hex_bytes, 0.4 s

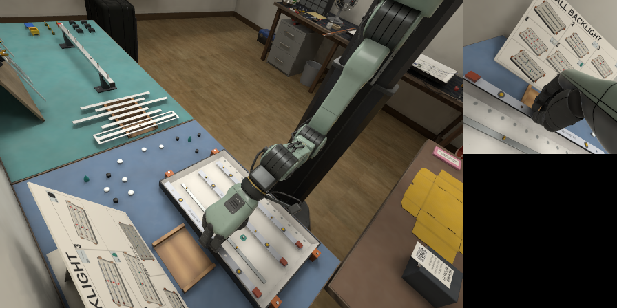R 109 599 266, -7 100 -6, -77 -9 -64, 0, tips 19 50 147, 30 66 149, 8 69 150, -13 52 68. Base. Camera 1469, 17 70 69, 97 -23 0

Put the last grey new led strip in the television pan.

7CF5BD7BA7F9805803FFF800800800800800800800800800800800800800800800
